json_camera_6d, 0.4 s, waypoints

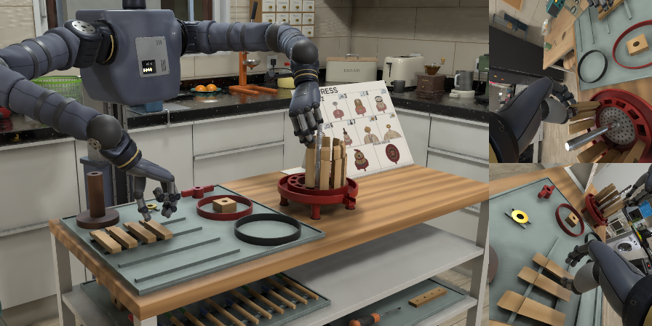R -196 112 1233, 8 98 16, 81 -16 57, 30, tips 15 24 124, 24 69 125, 7 69 126, -10 40 66, -22 39 60. L 160 -56 1344, 34 92 20, 41 -33 85, 3, tips 15 -38 125, 22 -57 123, 4 -56 121, -10 -40 66, -21 -39 59. Base. Camera 499, 0 -96 -27
{"right": {"position": [-0.196, 0.112, 1.233], "rotation": [-0.582, -0.080, 0.809, 0.809, -0.156, 0.566], "gripper": 0.030, "thumb": [0.015, 0.024, 0.124], "index": [0.024, 0.069, 0.125], "middle": [0.007, 0.069, 0.126], "ring": [-0.010, 0.040, 0.066], "little": [-0.022, 0.039, 0.060]}, "left": {"position": [0.160, -0.056, 1.344], "rotation": [-0.845, 0.207, 0.492, 0.413, -0.332, 0.848], "gripper": 0.003, "thumb": [0.015, -0.038, 0.125], "index": [0.022, -0.057, 0.123], "middle": [0.004, -0.056, 0.121], "ring": [-0.010, -0.040, 0.066], "little": [-0.021, -0.039, 0.059]}, "base": [0.000, 0.000, 0.000]}

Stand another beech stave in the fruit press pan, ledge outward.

{"right": {"position": [-0.194, 0.121, 1.237], "rotation": [-0.582, -0.081, 0.809, 0.809, -0.156, 0.566], "gripper": 0.030, "thumb": [0.015, 0.024, 0.124], "index": [0.024, 0.069, 0.125], "middle": [0.007, 0.070, 0.126], "ring": [-0.010, 0.040, 0.066], "little": [-0.021, 0.040, 0.060]}, "left": {"position": [0.160, -0.047, 1.347], "rotation": [-0.845, 0.207, 0.492, 0.412, -0.333, 0.848], "gripper": 0.000, "thumb": [0.015, -0.051, 0.121], "index": [0.021, -0.051, 0.121], "middle": [0.004, -0.052, 0.119], "ring": [-0.010, -0.041, 0.066], "little": [-0.021, -0.039, 0.059]}, "base": [0.001, 0.000, 0.000]}
